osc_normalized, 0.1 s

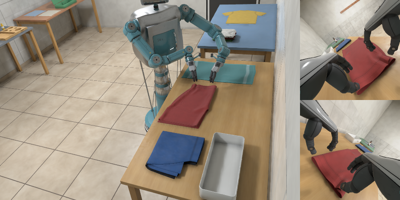R 410 75 881, 23 4 -97, 81 -57 17, 43, tips 15 18 125, 21 76 125, 4 76 125. L 509 161 882, -2 -22 -98, -53 83 -17, 44, tips 15 -17 125, 21 -76 125, 4 -76 125. Base. Camera 1818 -954 1971, -74 33 -58, 48 86 -13

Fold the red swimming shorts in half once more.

[0.000, 0.000, -0.040, 0.000, 0.000, 0.000, 0.09, 0.000, 0.000, 0.000, 0.000, 0.000, 0.000, 0.000, 0.000, 0.000, -0.001, 0.001, -0.041, 0.000, 0.000, 0.000, 0.09, 0.000, 0.000, 0.000, 0.000, 0.000, 0.000, 0.000, 0.000, 0.000, 0.000, 0.000, 0.000]
